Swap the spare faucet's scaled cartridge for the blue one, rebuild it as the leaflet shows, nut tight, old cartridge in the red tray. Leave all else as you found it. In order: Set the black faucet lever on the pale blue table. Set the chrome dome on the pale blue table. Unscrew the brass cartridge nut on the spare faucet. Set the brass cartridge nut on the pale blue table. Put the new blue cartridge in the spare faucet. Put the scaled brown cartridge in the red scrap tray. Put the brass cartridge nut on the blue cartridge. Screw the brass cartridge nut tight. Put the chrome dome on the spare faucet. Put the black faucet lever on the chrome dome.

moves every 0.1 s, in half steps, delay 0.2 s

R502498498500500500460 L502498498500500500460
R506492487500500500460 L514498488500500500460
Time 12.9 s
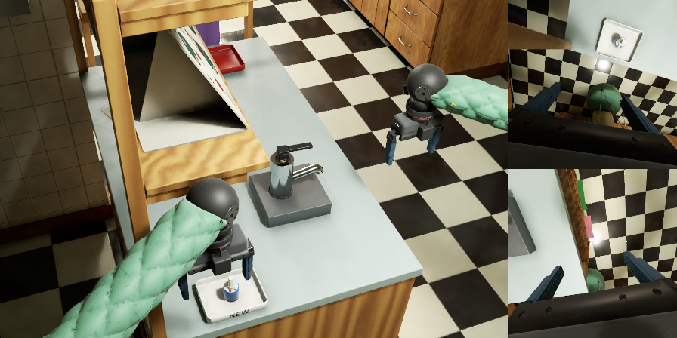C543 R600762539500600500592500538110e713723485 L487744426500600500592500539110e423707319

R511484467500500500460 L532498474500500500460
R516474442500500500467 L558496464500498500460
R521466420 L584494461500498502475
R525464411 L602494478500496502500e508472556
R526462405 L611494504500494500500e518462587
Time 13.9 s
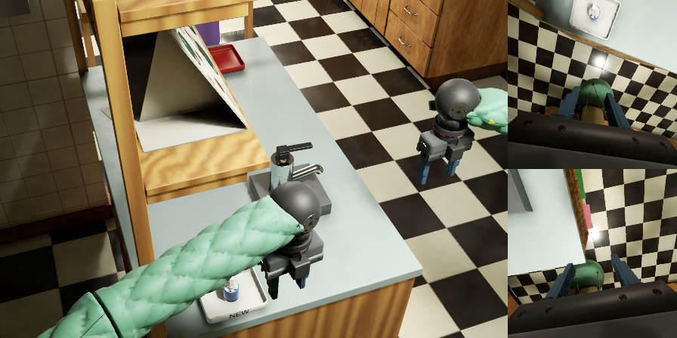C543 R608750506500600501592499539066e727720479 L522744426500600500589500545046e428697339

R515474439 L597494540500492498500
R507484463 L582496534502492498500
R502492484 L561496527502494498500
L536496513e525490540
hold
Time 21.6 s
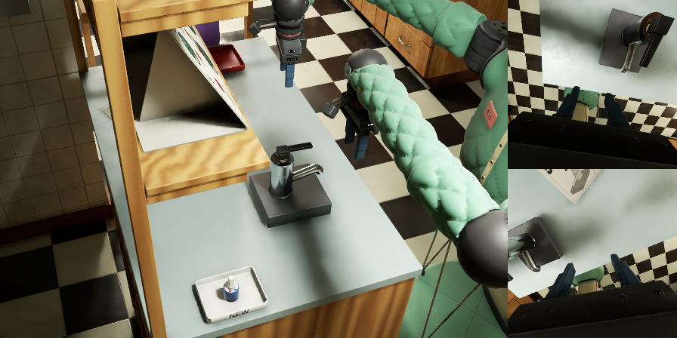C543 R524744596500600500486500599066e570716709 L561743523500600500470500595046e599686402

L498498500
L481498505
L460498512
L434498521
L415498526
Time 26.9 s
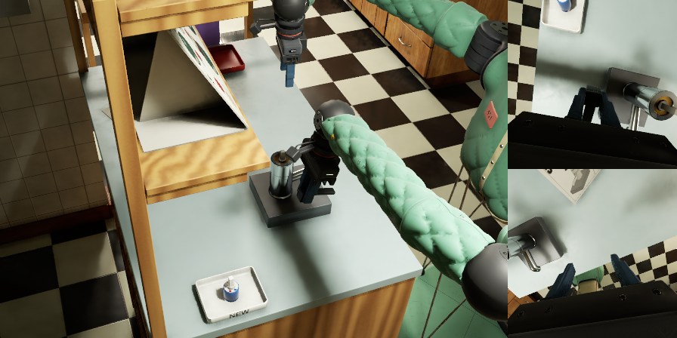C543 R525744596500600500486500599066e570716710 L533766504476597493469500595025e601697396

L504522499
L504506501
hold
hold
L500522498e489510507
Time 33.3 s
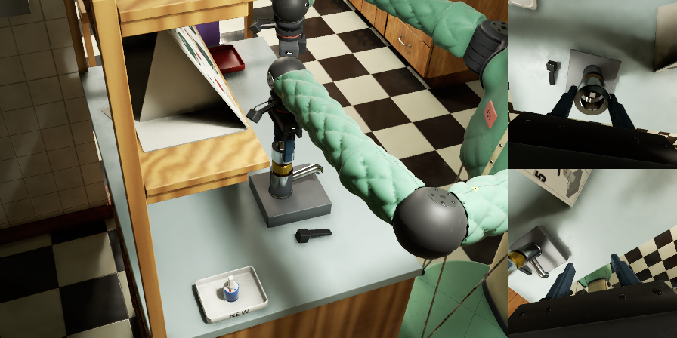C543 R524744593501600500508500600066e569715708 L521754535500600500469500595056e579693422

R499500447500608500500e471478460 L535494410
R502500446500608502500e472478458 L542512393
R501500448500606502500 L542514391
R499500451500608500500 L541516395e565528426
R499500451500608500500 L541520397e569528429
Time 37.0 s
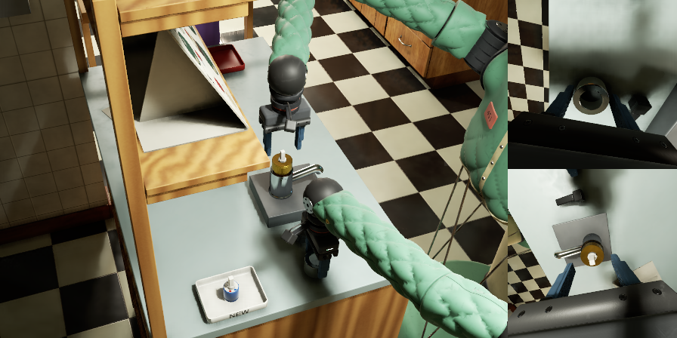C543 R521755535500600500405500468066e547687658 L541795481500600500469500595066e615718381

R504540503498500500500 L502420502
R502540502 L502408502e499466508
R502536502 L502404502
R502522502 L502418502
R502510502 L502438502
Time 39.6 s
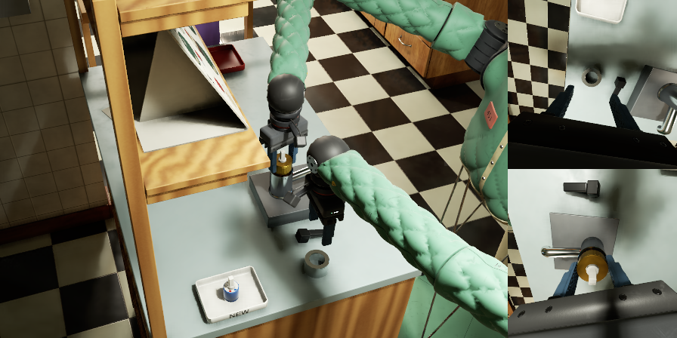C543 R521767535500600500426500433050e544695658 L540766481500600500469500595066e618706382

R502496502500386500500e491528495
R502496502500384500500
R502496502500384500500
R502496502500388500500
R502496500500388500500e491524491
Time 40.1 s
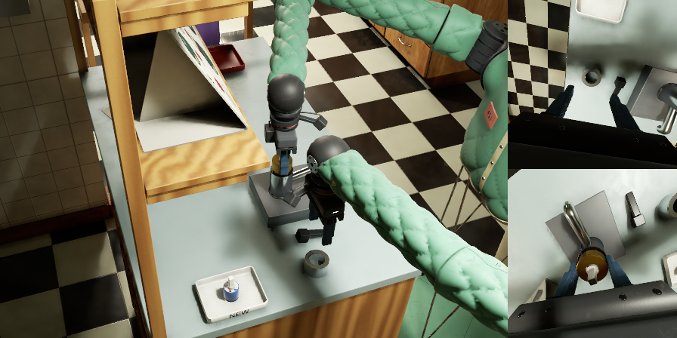C543 R521767535500600500521500402050e543701659 L540766481500600500469500595066e618706382

R502496500500384500500
R502496500500386500500
R502496500500386500500e493526493
R502496500500384500500
R502496500500386500500
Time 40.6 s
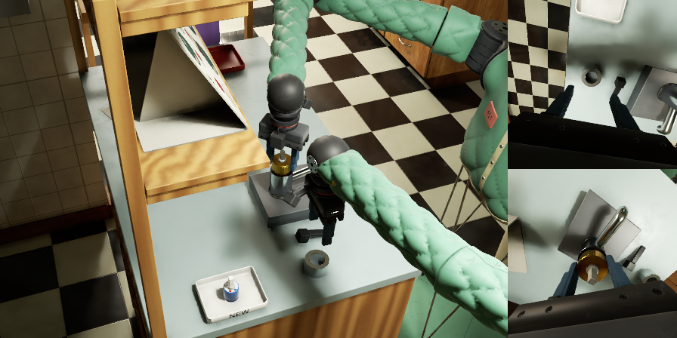C543 R521767535500600500594500467050e541707660 L540766481500600500469500595066e618706382

R502496500500388500500e493524493
R502496500500384500500
R502496500500386500500e495520495
R504496501500386500500
R504496501500386500500
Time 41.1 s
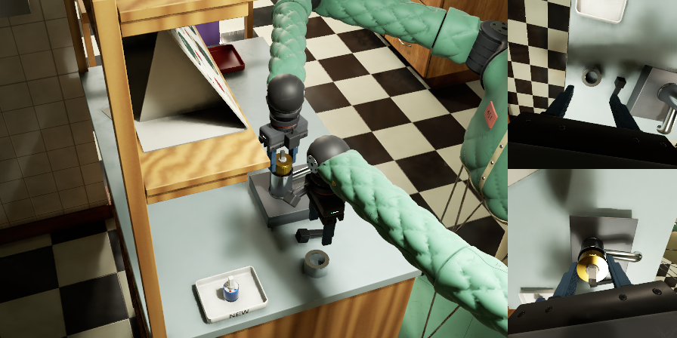C543 R521767535500600500577500564050e541712660 L540766481500600500469500595066e619706381

R504496501500384500500e495522495
R504496501500386500500
R504496501500388500500
R504496501500392500500e495518491
R504496503500430500500
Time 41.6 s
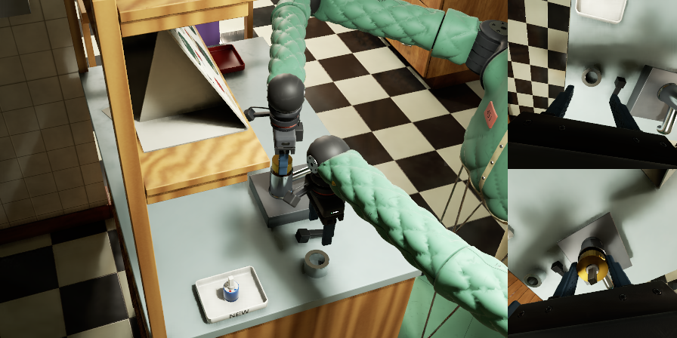C543 R521767535500600500485500599050e540715660 L540766481500600500469500595066e619706381

R504496503500472500500
hold
hold
R504496503500502500510
R504496503500502500507
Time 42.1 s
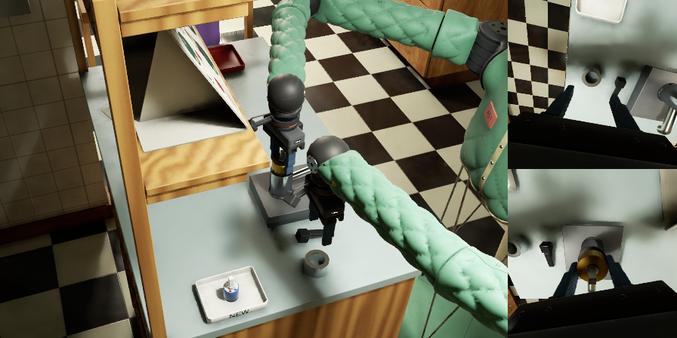C543 R521767535500600500446500584050e540717660 L540766481500600500469500595066e619706381

hold
hold
R502500502500508500500
R502500502500546500500
R502498502500588500500
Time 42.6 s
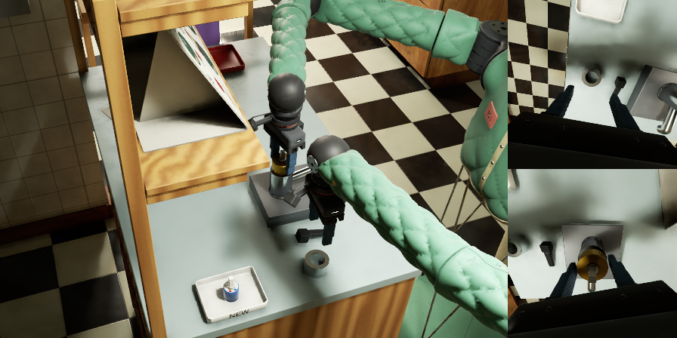C543 R521767535500600500447500585057e540717660 L541766481500600500469500595066e618706382

R502496500500610500500e499490494
R502496500498614500500
R502496502498616500500
R501496504500614500500e499494494
R502496502500614500500
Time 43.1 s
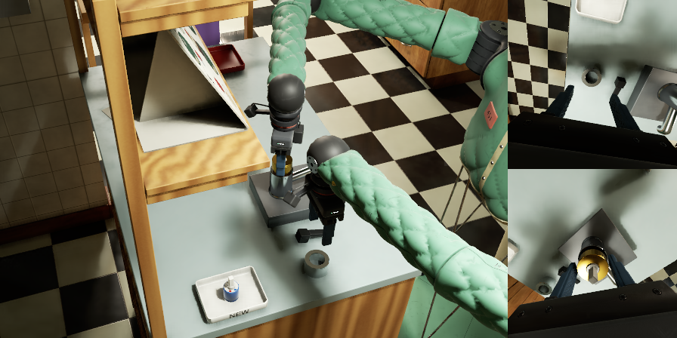C543 R521767535500600500526500596057e540714660 L540766481500600500469500595066e618706382

R502496500500614500500e499488492
R502498502500614500500
R502496502500614500500
R502498502500612500500e501486496
R502498502500614500500
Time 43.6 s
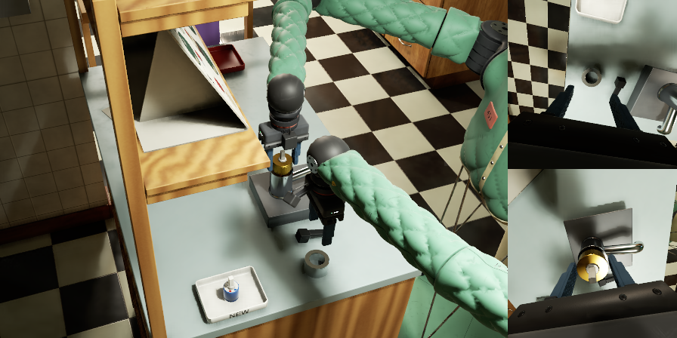C543 R521767535500600500596500527057e541710659 L540766481500600500469500595066e618707382

R502496502500614502500
R504496503500616502500
R502496502500614500500e501486494
R502498502500612500500
R502496502500614500500
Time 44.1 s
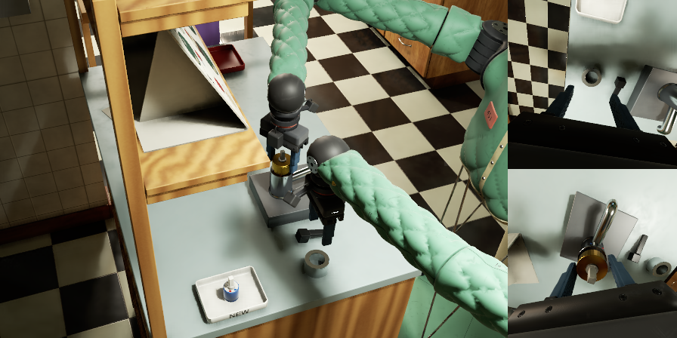C543 R521767535500600500573500431057e542706659 L540766481500600500469500595066e618706382

R504498503500614500500e501486494
R502498502500614500500
R502496502500614500500
R502496502500614500500e501484492
R502496502500612500500
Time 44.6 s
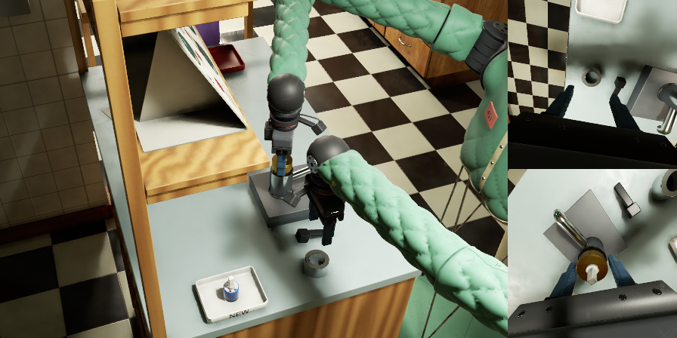C543 R521767535500600500478500403057e543700659 L540766481500600500469500595066e618706382

R502496502500612500500
R502498502500604500500e502482488
R502496502500570500500
R502496502
R502498502500504500500
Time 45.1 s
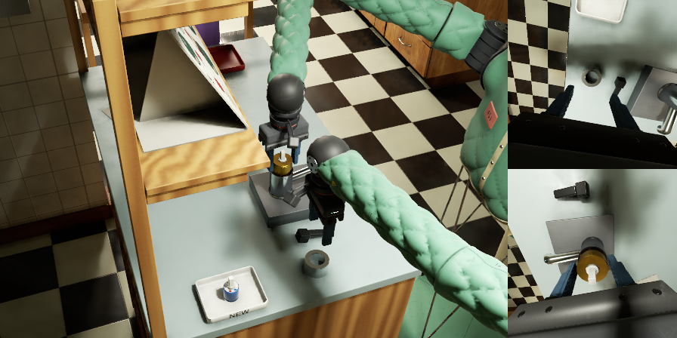C543 R521767535500600500407500463057e544693658 L540766481500600500469500595066e618706382

R502498502500500500479
hold
hold
hold
R502496502500492502500
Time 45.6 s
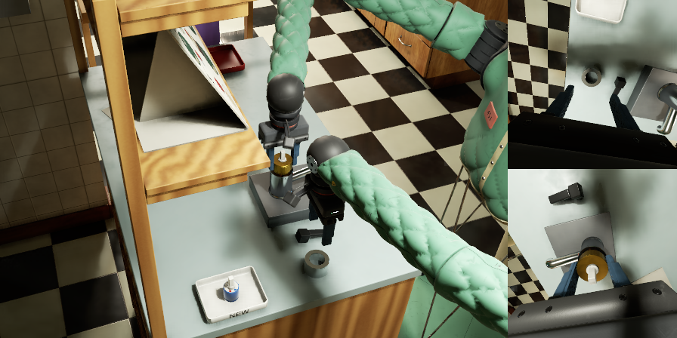C543 R521767535500600500405500468049e545692658 L540766481500600500469500595066e618706382

R502496502500454502500
R502496502500412502500
R502496502500392502500
R502496502498386500500e490532499
R502496502498388500500
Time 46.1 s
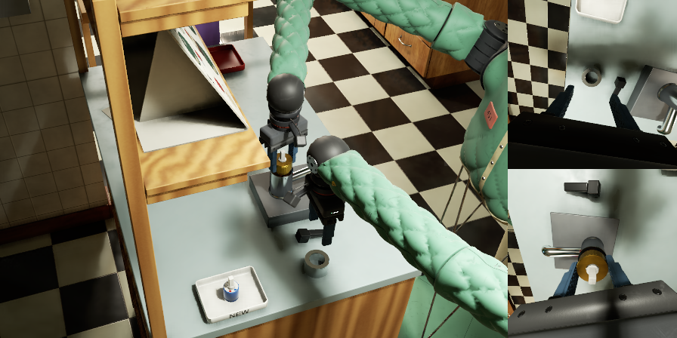C543 R521767535500600500427500432049e544695658 L540766481500600500469500595066e618706382

R502496502498384500500
R502496502498386500500e490534497
R502496502498384500500
R502496500498384500500
R502496500498386500500e493526495
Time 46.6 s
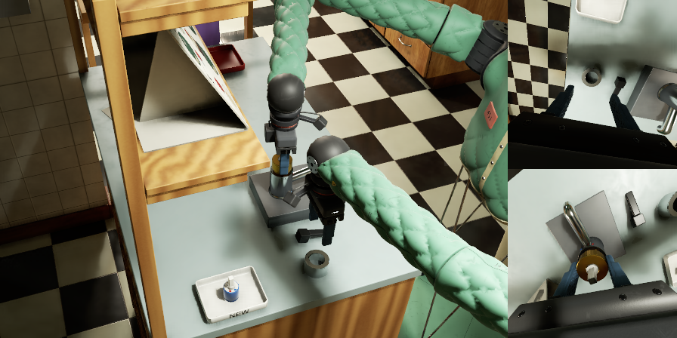C543 R521767535500600501520500402049e542701659 L540766481500600500469500595066e618706382

R502496500498386500500
R502496500498388500500
R502496500498384500500
R502496500498386500500e493526493
R502496500500386500500
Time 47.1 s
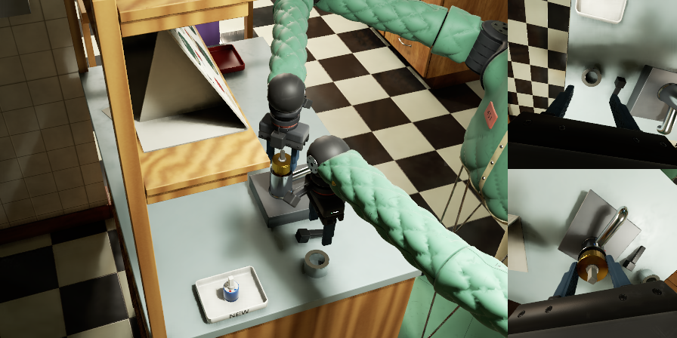C543 R521767535500600500594500467049e541707660 L540766481500600500469500595066e618706382

R502496500500386500500
R502496500500386500500e493524491
R502496500500384500500
R504496501500386500500
R504496501500386498500e495522495
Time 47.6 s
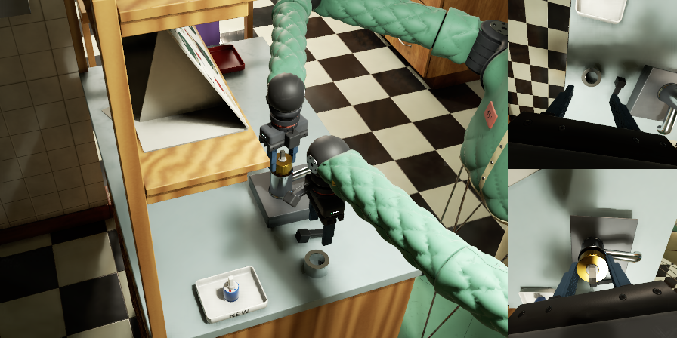C543 R521767535500600500577500564049e541712660 L540766481500600500469500595066e619706381

R504496501500384500500
R504496501500386500500
R504496501500386500500e495522493
R504496503500396500510
R504496503500432500508
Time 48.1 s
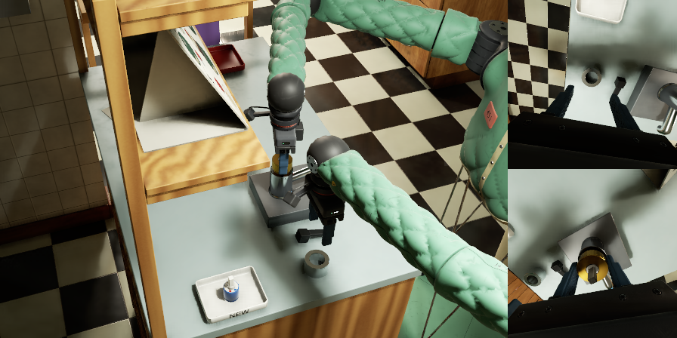C543 R521766535500600500485500599049e540716660 L540766481500600500469500595066e619706381

R504496503500472500500
R502498502
R502498502500508500500
R502498502500546500500
R502498502500588500500e499492494
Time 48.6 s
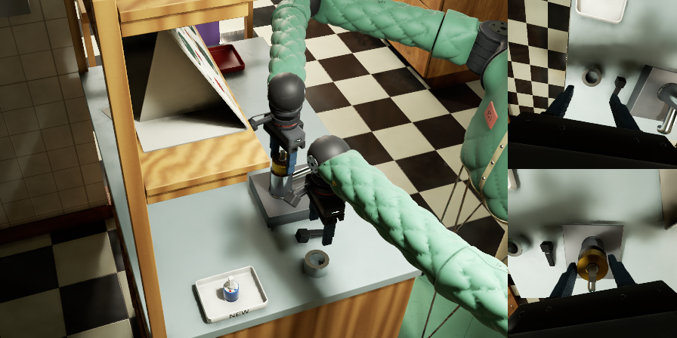C543 R521766535500600500447500585057e540718660 L541766481500600500469500595066e619706381

R502498502500610500500
R502496500500614500500
R502496502500614500500e499488492
R502496502500614500500
R502496502500614500500
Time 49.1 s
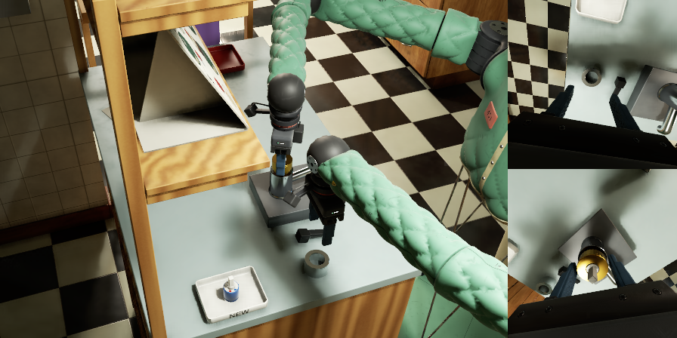C543 R521766535500600500526500597057e540715660 L541766481500600500469500595066e618706382

R502498502498614500500
R502498502498614500500e501488496
R502498502500614500500
R504496503500614500500
R504498503500612500500
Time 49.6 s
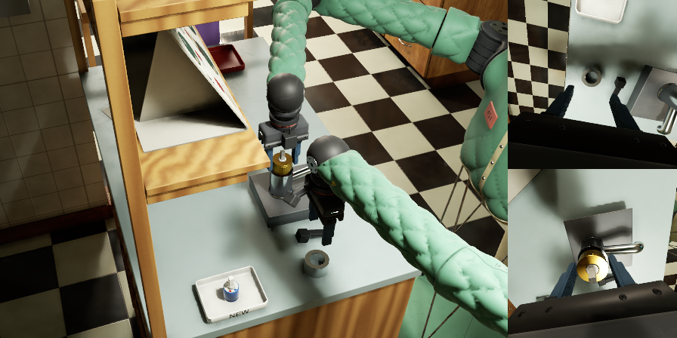C543 R521767535500600500596500526057e541711660 L540766481500600500469500595066e618706382

R502496502500614500500e499488490
R500496502500614500500
R502496502500616500500
R504498503500616500500e501484492
R502498502500616500500
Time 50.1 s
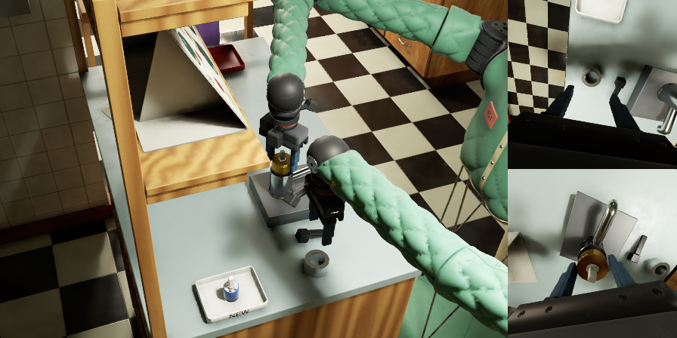C543 R521766535500600500573500432057e542706660 L540766481500600500469500595066e618706382

R502496502500614500500
R502498502500616500500
R502496502500616500500e501480490
R502496502500614500500
R502496502500612500500
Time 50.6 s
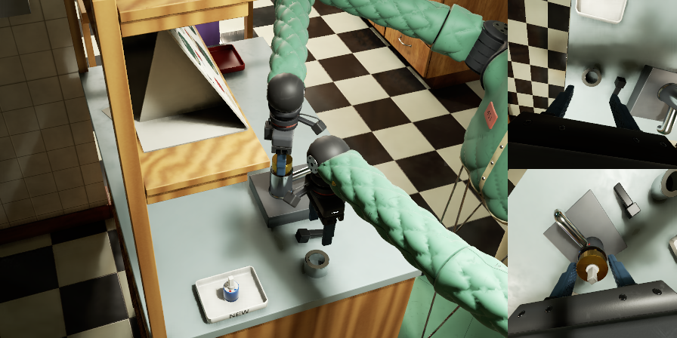C543 R521767535500600500478500402057e543701659 L540766481500600500469500595066e618707382

R502496502500612500500
R502498502500608500500e502480486
R502498502500570500500
R502496502500526500500
hold
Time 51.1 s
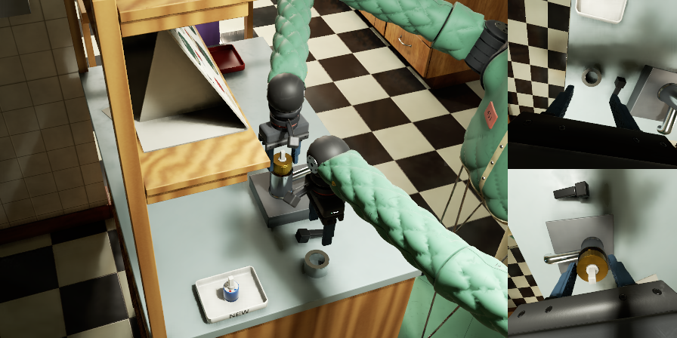C543 R521767535500600500407500464057e544694658 L540766481500600500469500595066e618706382

R502496502500500500479
hold
hold
hold
hold
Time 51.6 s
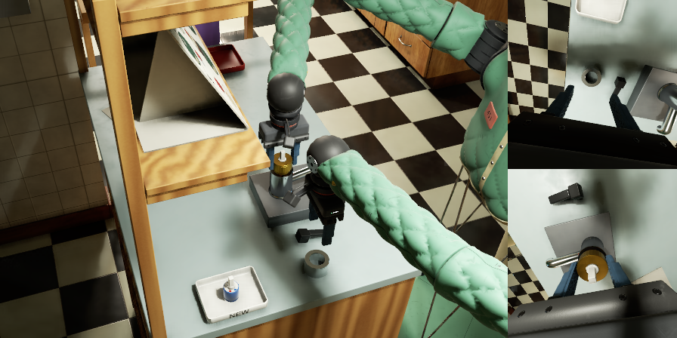C543 R521766535500600500405500468050e545692658 L540766481500600500469500595066e618707382

hold
R502498502500454500500
R502498502500408500500
R502498502500386500500
R502498502500386500500e490530499
R502498502500386500500
R502498502500386500500
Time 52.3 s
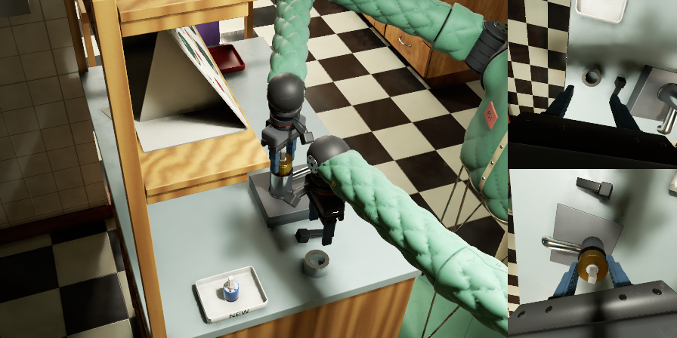C543 R521766535500600500441500419050e544697659 L540766481500600500469500595066e618707382

R502498502500384500500
R502498502500384500500e491528493
R502498500500388500500
R502498500500388500500
R502498500500384500500e492528497
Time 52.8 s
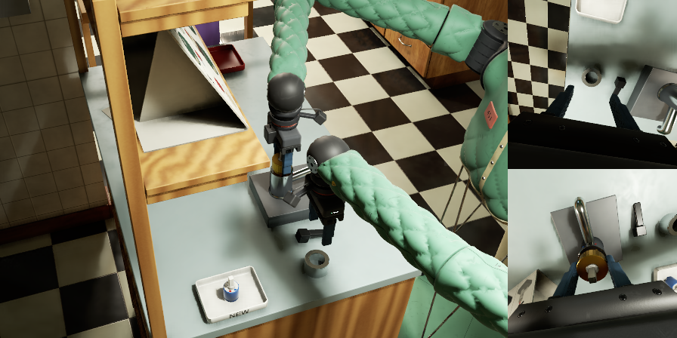C543 R521766535500600500540500408050e542703659 L540766481500600500469500595066e618706382

R502498500500386500500
R502498500500386500500
R502498500500386500500e493528495
R502498500500384500500
R502498500500386500500
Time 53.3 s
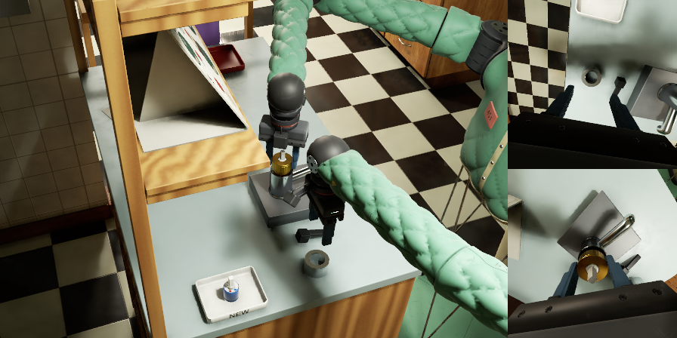C543 R521766535500600500599500487050e541708660 L540766481500600500469500595066e618706382

R502498500500388500500e495520495
R502498500500388500500
R502498500500384500500
R504498501500384500500
R504498501500386500500e495520493
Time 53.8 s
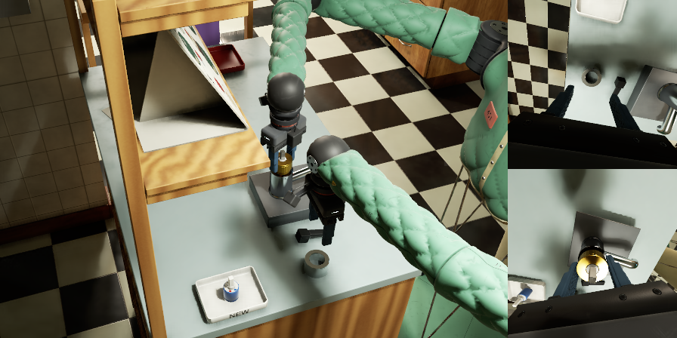C543 R521766535500600500562500578050e540712660 L540766481500600500469500595066e618706381

R504498501500388500500
R504498501500386500500
R504498503500394500510
R504498503500432500507e497514495
hold
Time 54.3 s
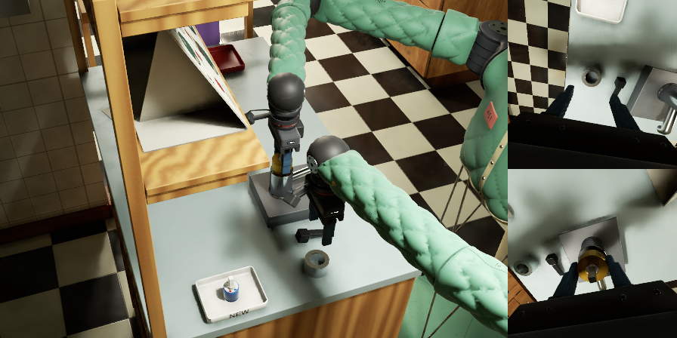C543 R521766535500600500464500593050e540717660 L540766481500600500469500595066e619706381

R502496502500496500500
R502496502500508500500
R502496502500546500500
R502498502500588500500
R502498500500612500500e499490494
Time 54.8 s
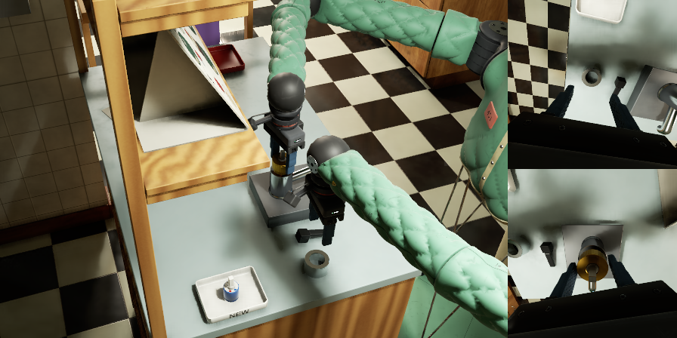C543 R521766535500600500451500587057e540717660 L540766481500600500469500595066e618706381

R502498500500616500500
R502496502500614500500
R502496502500612500500e500490498
R502496502500614500500
R502496502500614500500
